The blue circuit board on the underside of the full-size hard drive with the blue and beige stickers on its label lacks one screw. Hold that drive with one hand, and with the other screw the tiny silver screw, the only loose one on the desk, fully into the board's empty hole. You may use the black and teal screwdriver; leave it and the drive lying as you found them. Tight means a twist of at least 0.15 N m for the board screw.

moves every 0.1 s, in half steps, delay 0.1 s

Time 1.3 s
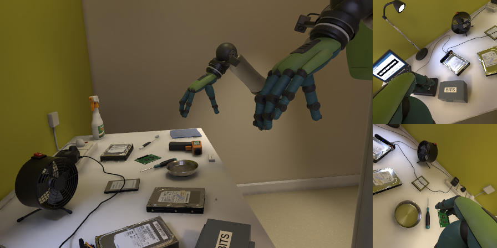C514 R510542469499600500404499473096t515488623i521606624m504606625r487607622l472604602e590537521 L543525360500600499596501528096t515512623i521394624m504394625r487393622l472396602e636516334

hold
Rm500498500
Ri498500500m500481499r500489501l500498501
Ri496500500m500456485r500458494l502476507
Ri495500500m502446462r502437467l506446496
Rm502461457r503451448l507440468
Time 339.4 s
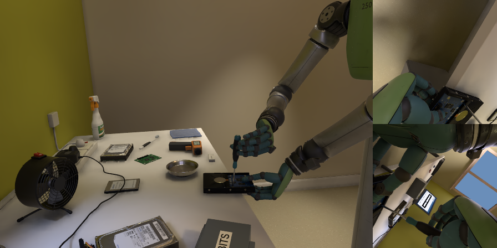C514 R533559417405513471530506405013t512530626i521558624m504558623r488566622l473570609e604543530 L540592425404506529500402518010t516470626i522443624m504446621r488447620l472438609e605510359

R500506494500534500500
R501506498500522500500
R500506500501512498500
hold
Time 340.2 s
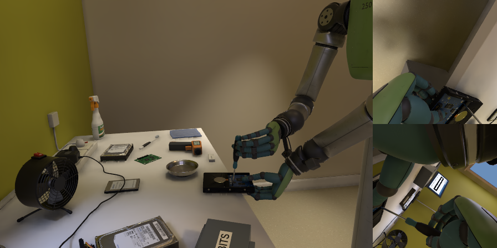C514 R533559416401513495506506400013t512529626i521556624m504557622r488566622l473570609e618552516 L540592425404506529500402518010t516470626i522443624m504446621r488447620l472438609e605510359

R500508496501520498500
R499508497501522498500e533508453
R498508499502514501500e516504472
hold
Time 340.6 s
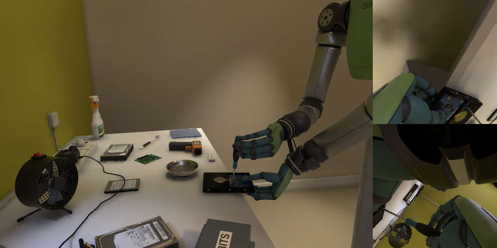C514 R532559416401513507494506400013t511528626i521555623m504556621r488566622l473570609e625554507 L540592425404506529500402518010t516470626i522443624m504446621r488447620l472438609e605510360

R498506504501504498500
hold
hold
R498506504500496500500
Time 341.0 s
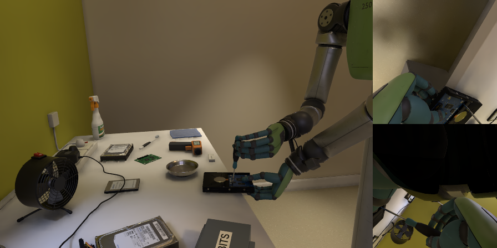C514 R532559416401512509491506401013t511528626i521555623m504556621r488566622l473570609e625554506 L540592425404506529500402518010t516470626i522443624m504446621r488447620l472438609e605510359

R500506504500488500500
R499506508501478498500
R498504510501468498500
R496504514501464498500
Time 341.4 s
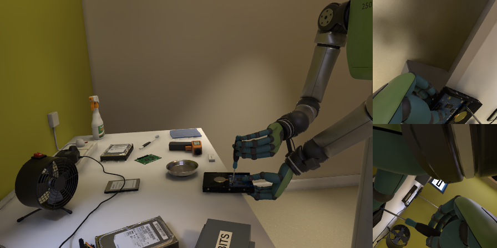C514 R533559416401512499501506400013t511528626i521555623m504556621r488566622l473570609e621553513 L540592425404506529500402518010t516470626i522443624m504446621r488447620l472438609e605510360

R496504514501460498500
R496504514500460500500
R494502515500460500500
R495500513501460498500
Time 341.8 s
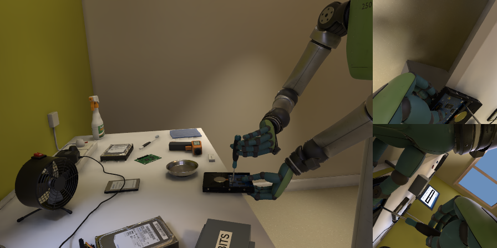C514 R533559417405512470530506405013t512528626i521556623m504556622r488566622l473570609e605544530 L540592425404506529500402518010t516470626i522443624m504446621r488447620l472438609e605510359

R492500514501460498500
R490500513500458500500
R491498511500458500500 Lt500478493
R491498511501460498500
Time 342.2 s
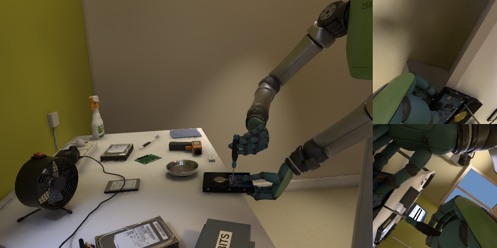C514 R533558418419512443558506419013t513529626i521557624m504557623r488566622l473570609e589529539 L540592425404506529500402518010t516470626i522443624m504446621r488447620l472438609e605510359

R491500511501460498500
R492500510500458500500
R492500508500458500500
R491500507502458501500
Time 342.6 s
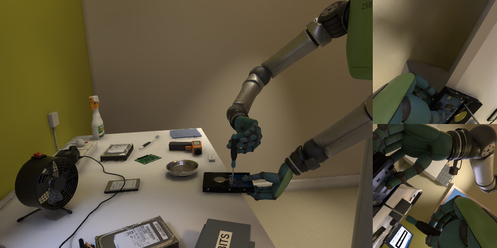C514 R532558419440512421580506440013t513530626i521558624m504557623r488566622l473570609e579519539 L540592425404506529500402519010t516470626i522443624m504446621r488447620l472438609e605510360

R489500506502458501500
R490500502500460500500
R490500502500460500500
R488500502500460500500
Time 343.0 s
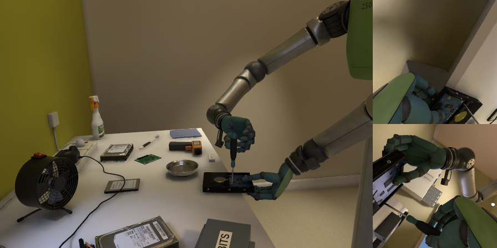C514 R532559420468512406595506468013t514530626i521558624m504557623r488566622l473570609e572514530 L540592425404506529500402519010t516470626i522443624m504446621r488447620l472438609e605510360

R489500500502464501500
R493500497502474501500
R494500498500482500500
hold
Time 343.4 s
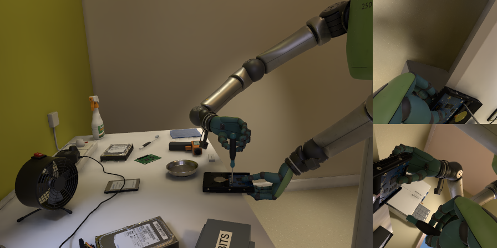C514 R531559420493513401600507494013t514530626i521558624m504557623r488566622l473570609e566511516 L540592425404506529500402518010t516470626i522443624m504446621r488447620l472438609e605510360

R501500498500498500500
R500500500
hold
hold
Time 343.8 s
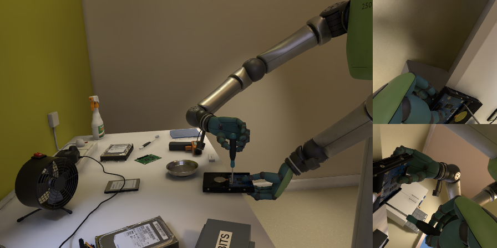C514 R531559420497513401600506498013t514530626i521558624m504557623r488566622l473570609e566511512 L540592425404506529500402518010t516470626i522443624m504446621r488447620l472438609e605510360

R500506500
R500510500
R500512500500506500500
R502512501500512500500
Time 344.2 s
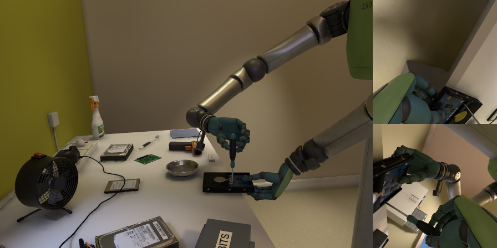C514 R530559420496512401600506497013t513530626i521558624m504557623r488566622l473570609e566511511 L540592425404506529500402518010t516470626i522443624m504446621r488447620l472438609e605510360

R506512502502522501500
R509512499502530501500
R510512502500534500500
R508512501501536498500
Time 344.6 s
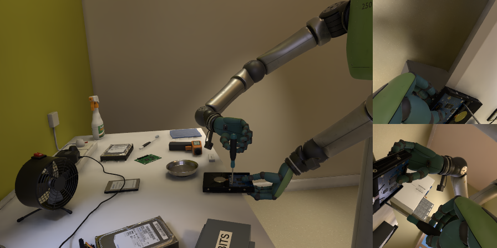C514 R531559419479512403598507480013t513530626i521558624m503557624r488566622l473570609e568513522 L540592425404506529500402519010t516470626i522443624m504446621r488447620l472438609e605510360

R508512501503538499500
R507510499502538501500
R507510499500536500500
R505510498500534500500
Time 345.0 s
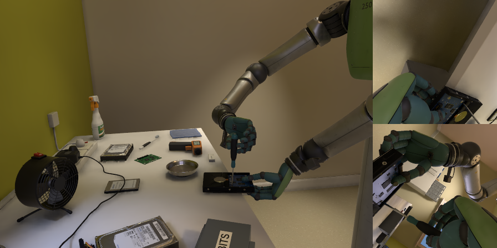C514 R532559419453513412589506454013t512530626i521558624m503558624r488566622l473570609e575516534 L540592425404506529500402519010t516470626i522443624m504446621r488447620l472438609e605510360

R504510500502526501500
R502510501502518501500
R499510502
hold
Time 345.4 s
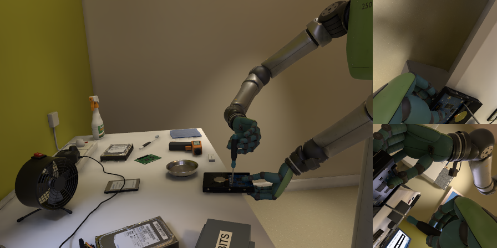C514 R532559419440512421580506440013t512530626i521558624m503558624r488566622l473570609e579520539 L540592425404506529500402518010t516470626i522443624m504446621r488447620l472438609e605510360

hold
R503510499500516500500
R504510495500530500500
R503510497501522498500
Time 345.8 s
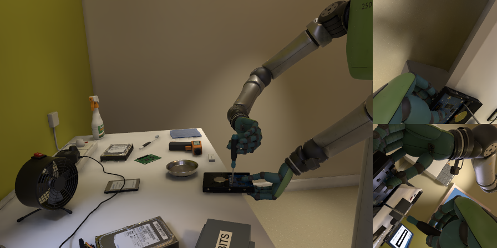C514 R532559418434512426575506434013t512530626i521558624m503558624r488566622l473570609e581521539 L540592425404506529500402518010t516470626i522443624m504446621r488447620l472438609e605510360

R499510502
hold
R498510504502502501500
hold
hold
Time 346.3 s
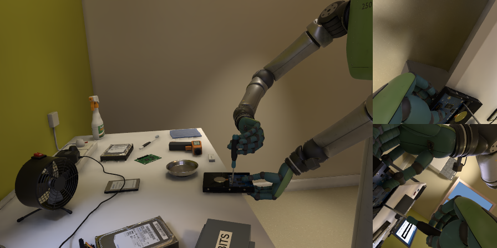C514 R532559418429512430570506429013t512530626i521558624m503558624r488566622l473570609e584524540 L540592425404506529500402518010t516470626i522443624m504446621r488447620l472438609e605510360

R498504504503496499500
R498500506503492499500
R496500505500490500500
R498500504500488500500
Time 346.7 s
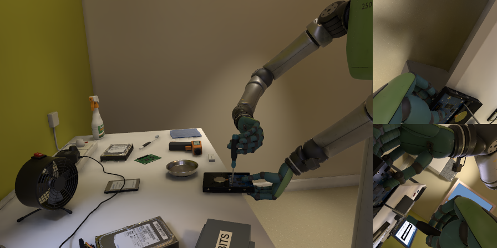C514 R532559419431513429572506431013t513530626i521558624m504558624r488566622l473570609e582522540 L540592425404506529500402518010t516470626i522443624m504446621r488447620l472438609e605510360

R497500503500480500500
R493500506500470500500
R493500506500464500500
R493500506500464500500
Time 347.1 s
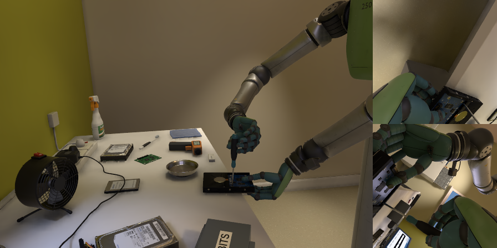C514 R532558419443513419582506443013t513530626i521558624m504558624r488566622l473570609e578519539 L540592425404506529500402518010t516470626i522443624m504446621r488447620l472438609e605510360

R494500504502464501500e464474461
R493500501504464502500
R494500500503464503500
R497500497504464506500
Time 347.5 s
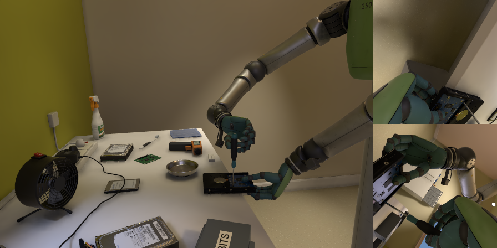C514 R532559420467513407594507468013t514531625i521559625m504558624r488566622l473570609e571514531 L540592425404506529500402518010t516470626i522443624m504446621r488447620l472438609e605510360

R498500495506464507500
R498500495508464506500
R498500495508464506500
R498500495508464506500
